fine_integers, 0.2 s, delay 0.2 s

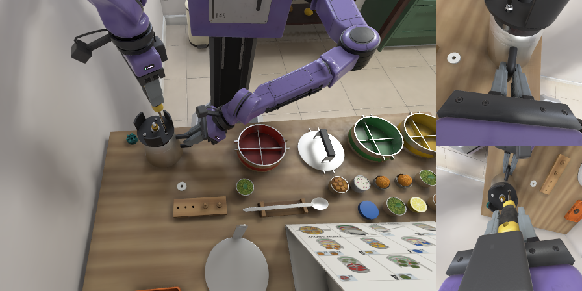R 545 -205 289, 0 0 -100, 84 55 0, 33. L 522 -150 62, 10 -76 -64, -99 -13 0, 14. Base. Camera 895 -59 674, -50 0 -87, -2 100 1
54527,-20540,28915,14959,27622,85,3301,52227,-15011,6199,18314,-16046,8517,1370,0,0,0

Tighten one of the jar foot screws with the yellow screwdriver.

54543,-20530,28922,13464,28410,58,2308,52224,-15015,6159,18308,-16004,8530,0,0,1,0
